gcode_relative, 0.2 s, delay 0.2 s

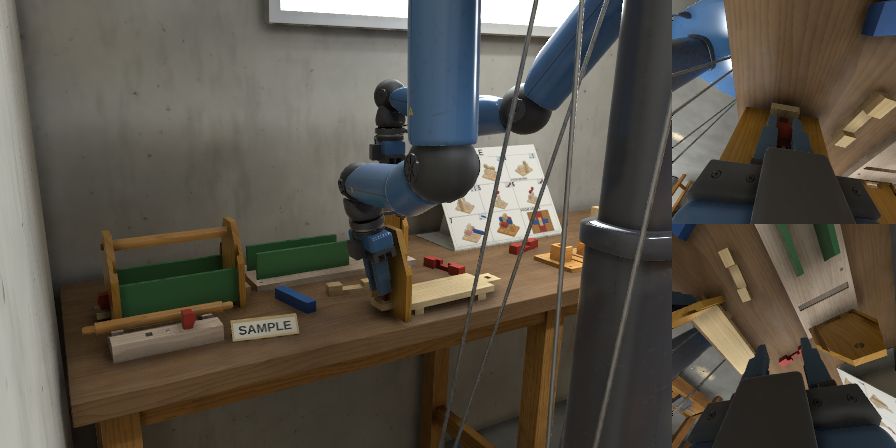R 549 2 206, -3 0 -100, 97 -25 -3, 46. L 351 134 59, 1 -23 -97, 100 3 0, 21. Base. Camera -584 664 457, 88 -41 -24, -42 -91 0

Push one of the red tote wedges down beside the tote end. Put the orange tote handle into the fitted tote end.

T1 G91 G1 X12.6 Y-15.7 Z3.7 A0.4 B-1.6 C-13.9 S46.4
T2 G91 G1 X-0.8 Y-0.4 Z-10.4 A0.0 B0.0 C0.0 S0.0
